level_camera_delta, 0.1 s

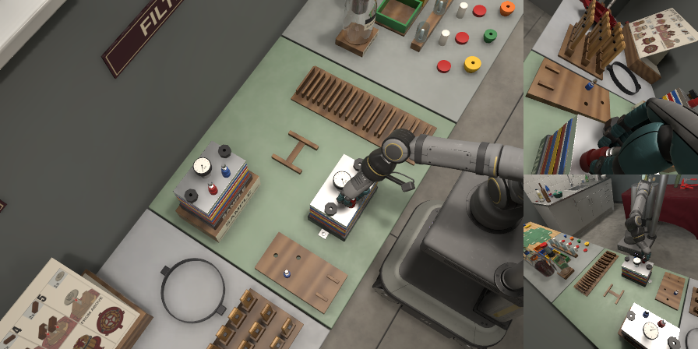R 121 1273 456, 0 100 0, -91 0 -42, 12, tips 12 26 106, 17 51 106, 4 51 106. Base. Camera 2215, -8 92 39, 100 8 0

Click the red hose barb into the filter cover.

R500503500500500500501t500499500i500502500m500502500 B500500500
